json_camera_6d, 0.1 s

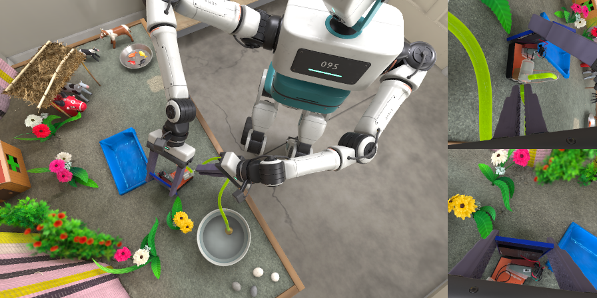R -196 111 708, -33 81 49, -86 -47 19, 79. L -74 69 751, -76 4 64, -54 -58 -61, 7. Camera 782, 1 -38 -93
{"right": {"position": [-0.196, 0.111, 0.708], "rotation": [-0.382, 0.360, -0.851, -0.862, -0.470, 0.188], "gripper": 0.079}, "left": {"position": [-0.074, 0.069, 0.751], "rotation": [-0.355, 0.811, -0.465, -0.539, -0.584, -0.606], "gripper": 0.007}}

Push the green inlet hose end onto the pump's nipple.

{"right": {"position": [-0.191, 0.110, 0.711], "rotation": [-0.394, 0.368, -0.843, -0.862, -0.466, 0.199], "gripper": 0.060}, "left": {"position": [-0.082, 0.074, 0.750], "rotation": [-0.346, 0.810, -0.474, -0.536, -0.585, -0.609], "gripper": 0.000}}
